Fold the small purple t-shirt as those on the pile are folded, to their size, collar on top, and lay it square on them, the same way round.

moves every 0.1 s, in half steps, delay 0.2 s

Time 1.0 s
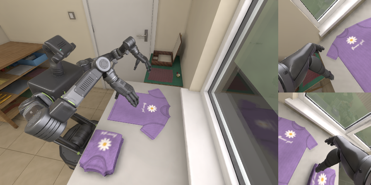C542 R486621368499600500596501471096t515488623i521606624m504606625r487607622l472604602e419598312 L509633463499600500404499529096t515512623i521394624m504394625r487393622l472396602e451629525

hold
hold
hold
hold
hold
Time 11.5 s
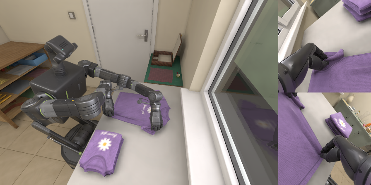C542 R452685394500600500518500402000t515537625i521549625m505550626r488547622l473549610e441612347 L524686365500600499496501600000t517463624i521449626m506453624r488453622l472451609e472645443

R497502499
hold
R497504499
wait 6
L497504499
hold
L497506499
hold
hold
hold
R497498499 L498498501
R498492501e501512493 L497488503503500501500
R499484503e502516495 L499474507
R498478505e501508497 L500460509
R498472505e499498498 L500454515499498498500
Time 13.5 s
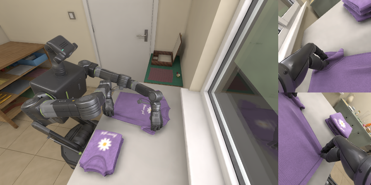C542 R452684394500600500518500402000t515537625i521549625m505550626r488547622l473549610e441614347 L524684365499600500496500600000t517463624i522449626m507453624r488453622l472451609e472644444

R499470507500498500500 L502450519
R501472506500496500500 L501452522500498500500
R501472506500496500500 L502452523500496500500
R501472506499496498500e495476504 L502456525500496500500
R501472506499494498500e493470510 L504456529500496500500
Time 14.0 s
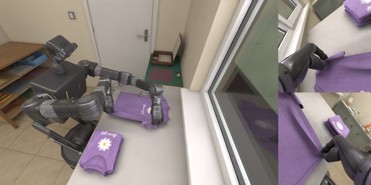C542 R452677396500600500519500402000t515537625i521549625m505550626r488547622l473549610e441611347 L525672370500600500494500600000t517463624i522449626m507453624r488453622l472451609e474639449

R501472508498492501500e494476507 L505456531498494501500
R501472508498492501500e495482504 L506454533497492499500
R501474506497492499500 L505460535496494500500
R501474506497492499500 L504460538496494500500
R501476508497490499500 L504462540496492500500
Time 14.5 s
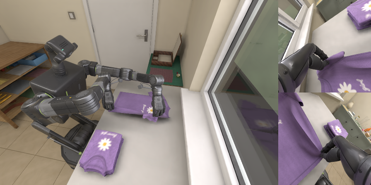C542 R453670398500600499525499403000t515537625i521549625m505550626r488547622l473549610e439605349 L527661378500600498489502599000t517463624i522449626m507453624r488453622l472451609e475636457

R503476507497490499500 L504462540496490500500
R502478505497490499500 L506468539496492500500
R500482504497490499500 L505474535496494500500
R499488503499492498500e497486503 L503480527496494500500
R499490503499494498500e493482505 L500486520
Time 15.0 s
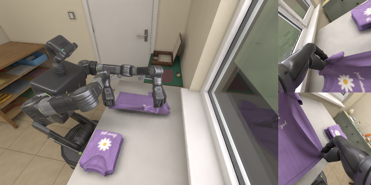C542 R454664400501600496534496406000t515537625i521549625m505550626r488547622l473549610e438601351 L529652389501600494482506598000t517463624i522449626m507453624r488453622l472451609e476635467

Re495486502 L498492510500498500500
hold
L499500498
hold
hold
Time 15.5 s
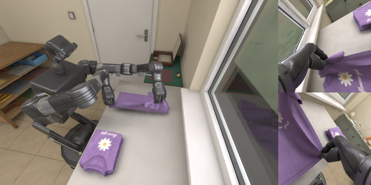C542 R455663400502600495537495407000t515537625i521549625m505550626r488547622l473549610e437598351 L529650392501600492479508598000t517463624i522449626m507453624r488453622l472451609e476635469

hold
hold
R497500497
hold
hold
hold
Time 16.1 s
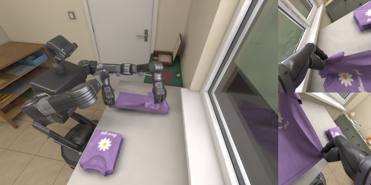C542 R455663400502600495537495407000t515537625i521549625m505550626r488547622l473549610e437598351 L529650392501600492479508598000t517463624i522449626m507453624r488453622l472451609e476635469

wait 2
R500492500 L500490504499500498500
R501484502497500499500 L504482514497498499500
R503474503496498500500 L509472525495496498500
R506470504496496500500e486468508 L511466530495494498500
R512462501495494498500e479456512 L514458536495494498500e499480522
R513458501494494496500e481462513 L516454541493492499500
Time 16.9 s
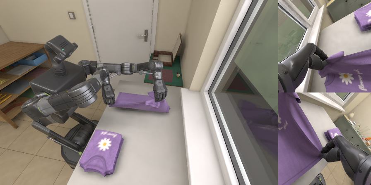C542 R456660401502600493538493408000t515537625i521549625m505550626r488547622l473549610e436595353 L531646396503599490478511597000t517463624i522449626m507453624r488453622l472451609e476634472

R515456500494494496500 L517452543492490497500
R519456498494492496500 L519454542492490497500
R521456497494490496500 L518456540492488497500
R523458497494490496500 L515456539493488499500
R522458495494488496500 L515454539492488497500
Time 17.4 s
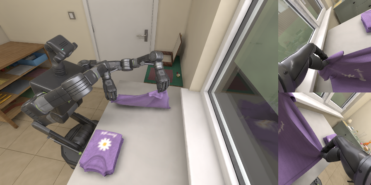C542 R461649401506599488544487411000t515537625i521549625m505550626r488547622l473549610e432587355 L536634407506598483470518594000t517462624i522449626m507452624r488453622l472451609e475629479

R524456494494488496500 L515452539492486497500
R524456494494488496500 L512456538494486496500
R525458493494488496500 L512456538494486496500
R527458492493486494500 L512456536491484495500
R531458491493484494500 L512454538491482495500
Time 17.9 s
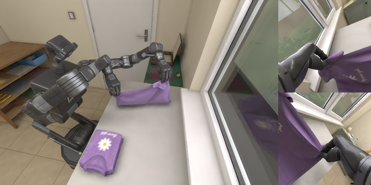C542 R468638400510598483553480417000t515537625i521549625m505550626r488547622l473549610e429582354 L541623418511597477459525588000t517462624i522449626m507452624r488453622l472451609e474625485

R534458487493482494500 L512454538493482494500
R536456482495480493500 L512454536493480494500
R539456479495478493500e480480480 L510456537491478495500
R540456478493478494500e471470484 L510456537493476494500
R541456475494476492500e474476481 L510456537493476494500
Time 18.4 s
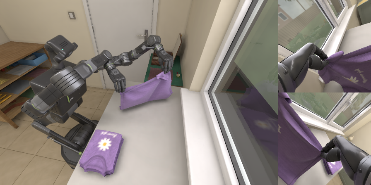C542 R478627397518596480564473428000t515538625i521549625m505550626r488547622l473549610e424578350 L545611428519594473446533577000t517462624i522449626m507452624r488453622l472451609e472622491

R541456475494474492500 L508456534492476492500e491486524
R545460474494474492500 L509460531492474492500
R546460475496476491500 L508460529494474492500
R547464477497476493500e504516465 L507464525495476493500
R547466477497478493500 L507462521495478493500
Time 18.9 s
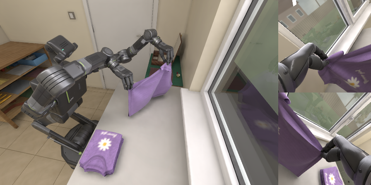C542 R491615391529594479577465446000t515538625i521549625m505550626r488547622l473549610e420574343 L549601438531591472432542561000t517462624i522449626m507452624r488453622l472451609e470619497

R548468479497478493500 L507464516494478492500
R547468482497478493500 L508468514494478492500
R547468482498480490500 L508468514497478493500
R547470483498480490500 L507470510497480493500
R549472483499480492500 L506470508497480493500
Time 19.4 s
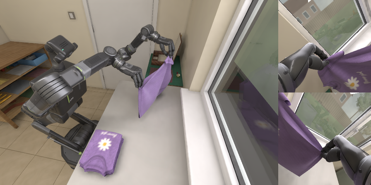C542 R505607386538591483584458464000t515538625i521549625m505550626r488546622l473549610e420578336 L552592443543587475425549543000t517462624i522449626m507452624r488453622l472451609e469616498

R549474483499482492500 L507472510497480493500
R551472482499482492500 L508472508497482493500
R551474482499482492500 L508474508499482492500
R551474482499480492500 L508474508499480492500
R553476481499480494500 L507474506499480492500
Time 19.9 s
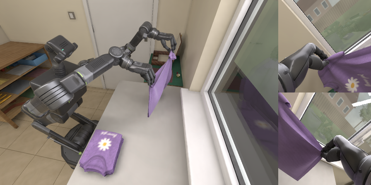C542 R519600382546588488585452480000t515538625i521549625m505550626r488546622l473549610e423582333 L555585447552583481422555528000t517462624i522449626m507452624r488453622l472451609e469613497

R553476481501482493500 L508474503499482492500
R554478485500484491500 L508476503499482494500
R554480485500484491500 L508478503499482494500
R554480485501482493500 L507480501499484492500
R551482486501484493500 L505482498499486494500
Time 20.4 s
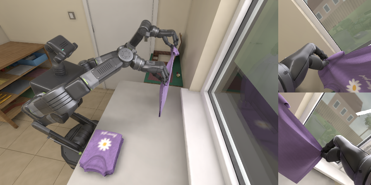C542 R535594378553585496585447495000t515538625i521549625m505550626r488546622l473549610e428588335 L558579449560580490422561514000t517462624i522449626m507452624r488453622l472451609e469610494

R543486488499488494500 L503484497500486496500
R531488491500490496500 L501488497498488496500
R521490493501492497500 L501490497498492496500
hold
R500496500
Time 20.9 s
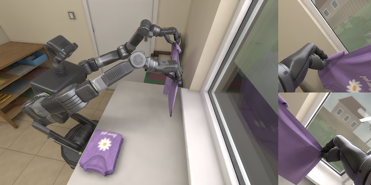C542 R548590375556583503582444505000t515538625i521549625m505550626r488546622l473549610e433593342 L561575449564577497423564503000t517462624i522449626m507452624r488453622l472451609e470608491

hold
R495498498501500497500
hold
hold
hold
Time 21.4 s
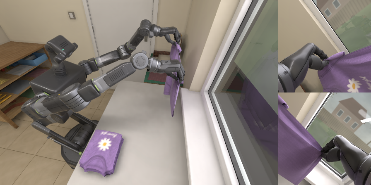C542 R549590375557582504582443505000t515538625i521549625m505550626r488546622l473549610e433593342 L561575449565576497424565503000t517462624i522449626m507452624r488453622l472451609e470608491

hold
hold
hold
hold
hold
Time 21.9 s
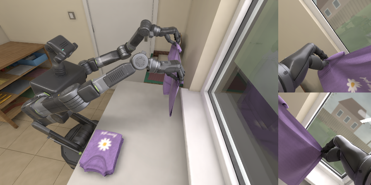C542 R549590375557582504582443505000t515538625i521549625m505550626r488546622l473549610e433593342 L561575449565576497424565503000t517462624i522449626m507452624r488453622l472451609e470608491

hold
hold
hold
hold
hold
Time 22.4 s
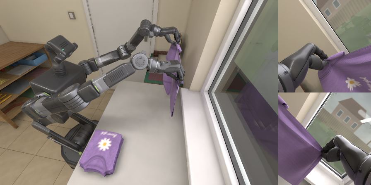C542 R549590375557582504582443505000t515538625i521549625m505550626r488546622l473549610e433593342 L561575449565576497424565503000t517462624i522449626m507452624r488453622l472451609e470608491

hold
hold
hold
hold
hold
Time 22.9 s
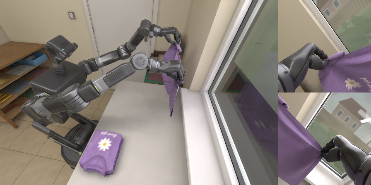C542 R549590375557582504582443505000t515538625i521549625m505550626r488546622l473549610e433593342 L561575449565576497424565503000t517462624i522449626m507452624r488453622l472451609e470608491

hold
hold
hold
hold
hold
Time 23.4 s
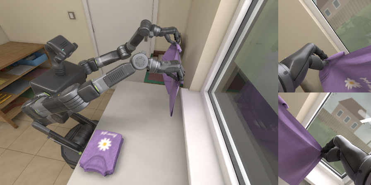C542 R549590375557582504582443505000t515538625i521549625m505550626r488546622l473549610e433593342 L561575449565576497424565503000t517462624i522449626m507452624r488453622l472451609e470608491

hold
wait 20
R495488498 L496488500
R493480499500498500500 L496478500
R491470500500496500500 L493468499502500499500
R490468498500496500500 L492468497
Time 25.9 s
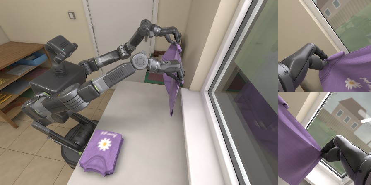C542 R549589375557582504582443506000t515538625i521549625m505550626r488546622l473549610e433593343 L561574449565576497424565503000t517462624i522449626m507452624r488453622l472451609e470607490

R487472499500496500500 L489472496501500502500e495476489
R482484499 L487484499
R478500499499498503500 L480498500501498502500
R477518497500500504500 L478518499502498504500
R476528495499500507500 L477526497501500506500
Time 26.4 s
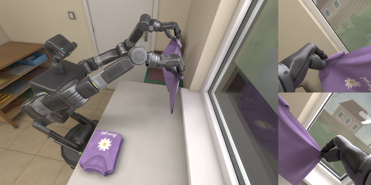C542 R546583375557582505582443508000t515538625i521549625m505550626r488546622l473549610e432590343 L559568449564577498423564503000t517462624i522449626m507452624r488453622l472451609e469603489

R472532495500500509500 L472530497499500507500
R468534497500500509500 L469532498501500506500
R466534497500500509500 L466534497501500508500
R469532498500500509500 L468530497501500508500
R471528498500500509500 L471528498500500509500
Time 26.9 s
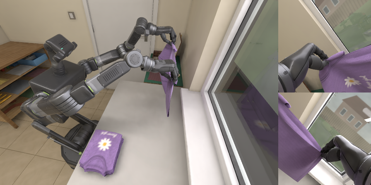C542 R539592375551586505586449509000t515538625i521549625m505550626r488546622l473549610e429591333 L552577449560580498420560503000t517462624i522449626m507452624r488453622l472451609e469609494

R470526496500498509500 L471526498499500507500
R470524496499498507500 L471524498501500506500
R470524496499500507500e488498483 L470522496501500508500e494508516
R468524497500500509500 L468522497501500508500
R468522497500500509500 L468522497501500508500
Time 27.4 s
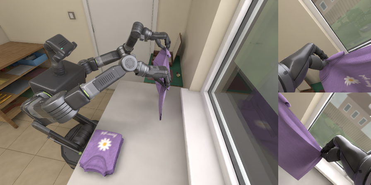C542 R532600374545589504589455510000t515538625i521549625m505550626r488546622l473549610e425591326 L545585448554584498416554503000t517462624i522449626m507452624r488453622l472451609e468612499

R468520497499500507500 L468520497500500509500
R468524497499500507500 L468524497500500509500
R468524497500500509500 L470524496501500508500
R470524496500500509500 L471522498501500508500
R469524498499500507500 L469522498500500509500
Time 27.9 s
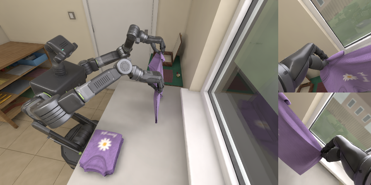C542 R524607374538592503592462510000t515538625i521549625m505550626r488546622l473549610e422591321 L537592447548588498412548503000t517462624i522449626m507452624r488453622l472451609e467615502

R469524498499500507500 L469524498500500509500
R469522498500500509500 L469524498501500508500
R471524498500500509500 L469522498501500508500
R471524498501500508500 L471522498501500508500
R469524498500500509500 L471524498500500509500
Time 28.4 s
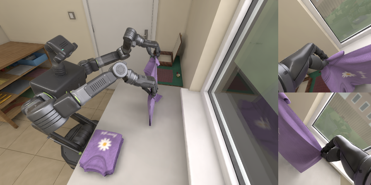C542 R516614373532595503594468510000t515538625i521549625m505550626r488546622l473549610e420591317 L530599447542591499409542503000t517462624i522449626m507452624r488453622l472451609e466617504

R469524498499500507500 L469522498500500509500
R470524500499500507500 L469522498502500510500
R469524498500500509500 L470524500502500510500
R469524498500500509500 L470524500500500509500e494504511
R469524498499500507500 L470522500500500509500
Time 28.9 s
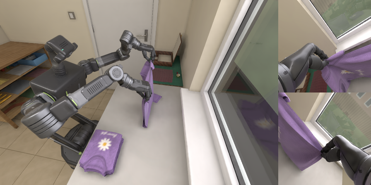C542 R509621373525597502596475510000t515539625i521549625m505550626r488546622l473549610e418592313 L522606447535594499406535503000t517462624i522449626m507452624r488453622l472451609e466619507

R472520501499500507500 L473518499501500508500
R476518500501500506500 L476518500501500508500
R482514499500500504500 L480514500
R486510498500500504500 L487508499500500504500e495498509
Le496494506
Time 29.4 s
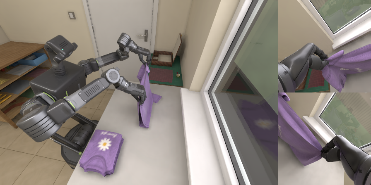C542 R501628373518598502598482510000t515539625i521549625m505550626r488546622l473549610e416594310 L514613447527596499404527503000t517462624i522449626m507452624r488453622l472451609e464621510

L496498500
hold
hold
hold
hold
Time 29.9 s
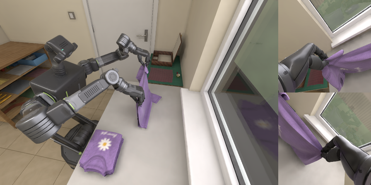C542 R500629373517599502598483510000t515539625i521549625m505550626r488546622l473549610e416594310 L513614447526597499403526503000t517462624i522449626m507452624r488453622l472451609e463620510

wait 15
L497496499
R502492499499500498500 L502490499501504497500
R506484499500500496500 L505484498500506496500
R511474500501498493500 L511476500500510496500
R514468498501498493500 L515470500499514494500
R519460498500500491500e503488512 L520464500499518492500
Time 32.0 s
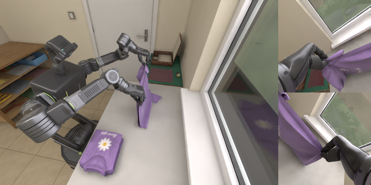C542 R501627373519598502598481510000t515539625i521549625m505550627r488546622l473549610e416593311 L514612447527596499404527506000t517462624i522449626m507452624r488453622l472451609e463620510

R523456498500500491500e501486513 L522462499499522492500
R523456498501500488500 L524460500498522490500
R523458498501500488500 L524462500496522491500
R523458498502500490500 L523462498496522491500
R522458499500500491500 L522462499496524491500
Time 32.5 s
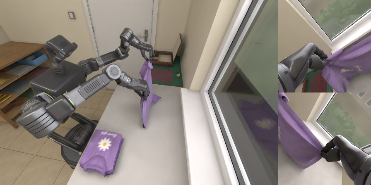C542 R508617373527596503596473510000t515539625i521549625m505550627r488546622l473549610e417590314 L521603447533594492409534523000t517462624i522449626m507452624r488453622l472451609e463619511

R522458499500500489500 L522464499498524490500
R522458499501500488500 L522466501496524491500
R521462497502500490500 L522468499496524491500
R521462497500500491500 L522468499496524491500
R521462497500500491500 L522468499497524493500
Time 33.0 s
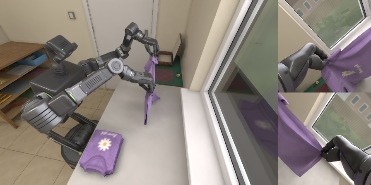C542 R515606374535594504593465510000t515539625i521549625m505550627r488546622l473549610e418589317 L528594447537591481419542541000t517462624i522449626m507452624r488453622l472451609e463619510

R519462498501500488500 L521466502495524493500
R519462498501500488500 L521468502494526492500
R519464498500500491500 L520468500494526492500
R519464498500500491500 L522470499493526494500
R519466498502500490500 L522472499493526494500
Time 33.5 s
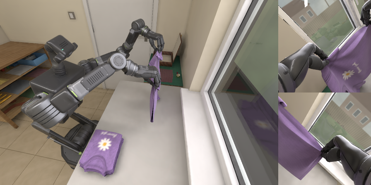C542 R522596373543590504590457510000t515539625i521549625m505550627r488546622l473549610e420587321 L535586447537587469434549557000t517462624i522449626m507452624r488453622l472451609e466617506

R516470497501500493500 L518476501495524493500
R513474499501500493500 L513478501495520493500
R509478500 L509482500496516495500
R505484498500500496500 L506488499497510497500
hold
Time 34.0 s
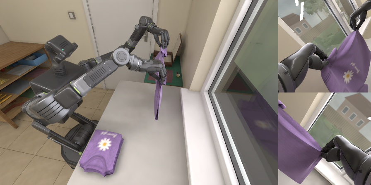C542 R527589374549587505587451510000t515539625i521549625m505550627r488546622l473549610e422587325 L540580447533583456450555567000t518462624i522448626m507452624r488453622l472451609e468613499

L497496499500502500500
hold
hold
hold
hold
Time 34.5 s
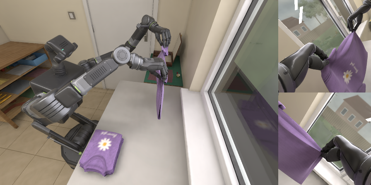C542 R528588374550587505586450510000t515539625i521549625m505550627r488546622l473549610e422587326 L541579448532583454453556568000t518462624i522448626m507452624r488453622l472451609e468612498

hold
hold
hold
hold
hold
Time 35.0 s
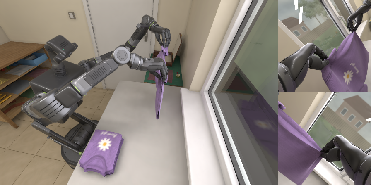C542 R528588374550587505586450510000t515539625i521549625m505550627r488546622l473549610e422587326 L541579447532583454453556568000t518462624i522448626m507452624r488453622l472451609e468612498

hold
hold
hold
hold
hold
